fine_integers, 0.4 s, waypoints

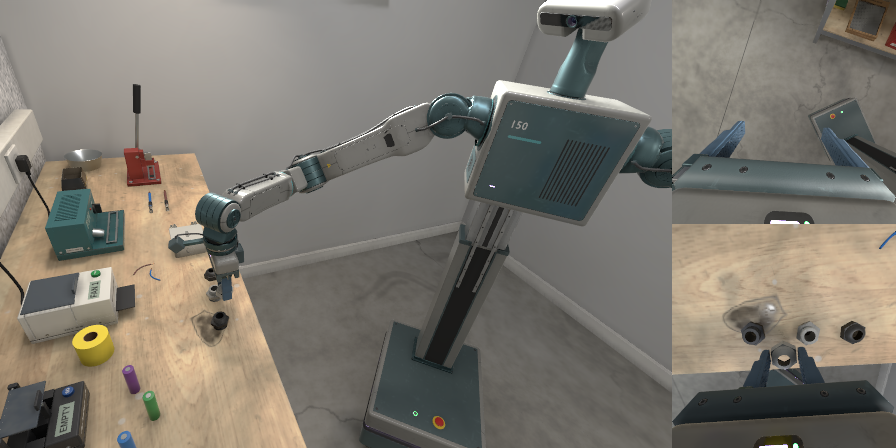R 495 -634 63, 0 0 -100, -69 -73 0, 38. L 421 386 265, 25 -8 -97, -50 -86 -6, 110. Camera 989 -266 644, -82 -20 -53, -31 94 12
49474,-63399,6321,29177,-11632,12,3832,42145,38650,26513,29961,-8203,4142,11000

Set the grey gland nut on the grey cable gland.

45958,-66618,6256,30337,-8136,-1,2371,42089,38636,26532,29964,-8203,4159,11000
